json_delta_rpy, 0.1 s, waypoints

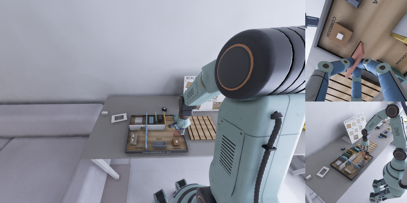R 318 -111 89, -3 -1 -100, 94 -34 -2, 2, tips 0 -12 146, 6 5 145, -6 5 145. Base. Camera 50 181 692, 67 -26 -69, -36 -93 0

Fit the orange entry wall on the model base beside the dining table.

{"arm": {"position": {"x": -0.4, "y": -0.8, "z": -2.0}, "rotation": {"roll": 0.1, "pitch": -0.2, "yaw": 0.4}, "grip": 0.00, "thumb": {"thumb_x": 0.0, "thumb_y": 13.1, "thumb_z": -6.5}, "index": {"index_x": -13.1, "index_y": -9.0, "index_z": -9.1}, "middle": {"middle_x": 12.6, "middle_y": -9.0, "middle_z": -8.3}}, "base": {"forward": -0.3, "left": -0.5, "turn_left": 0.0}}
